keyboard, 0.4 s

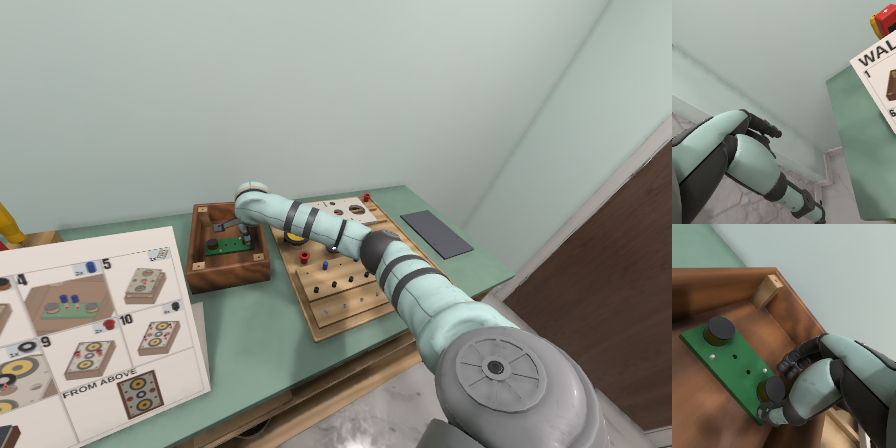R -182 480 503, 0 100 1, -45 -1 89, 42, tips 12 12 105, 18 66 105, 3 67 106. L -580 211 -125, -11 99 8, 80 14 -58, 61, tips 13 11 103, 13 -89 104, 5 -37 63. Base. Head -43 29. Camera 527, 10 62 78, 99 -16 0

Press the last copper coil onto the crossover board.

R> d11 r4 s20 k3 l1
